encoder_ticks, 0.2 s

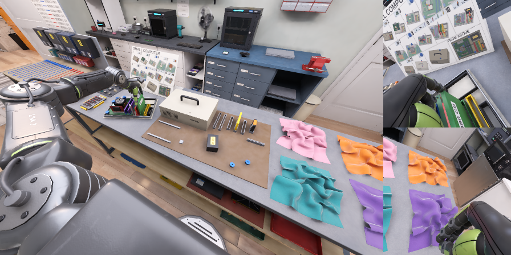R joints 131 105 -113 129 -118 90 -124, 348 -469 219, 0 0 -100, 82 -57 0, 0, tips 14 43 123, 24 50 125, 6 51 126, -10 41 60, -21 40 55. L joints 97 76 -112 67 83 -42 24, 517 627 111, 0 1 -100, -90 -44 0, 68, tips 15 10 124, 15 -102 125, 6 -45 62, -10 -43 56, -22 -42 51. Torso joints 464. Base. Head 28 48. Camera 91 38 571, 59 31 -74, 47 -88 0
3541,3238,765,3518,700,3071,640,0,14,43,123,24,50,125,6,51,126,-10,41,60,-21,40,55,3156,2910,778,2807,2990,1567,2319,68,15,10,124,15,-102,125,6,-45,62,-10,-43,56,-22,-42,51,464,0,0,2048,2367,2593

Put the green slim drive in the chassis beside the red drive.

3541,3238,765,3518,700,3071,639,0,16,46,123,24,49,125,5,49,124,-10,42,60,-21,41,54,3190,2903,728,2810,2989,1575,2341,54,15,-11,128,16,-82,128,6,-45,62,-11,-43,56,-21,-41,51,464,0,0,2048,2367,2593
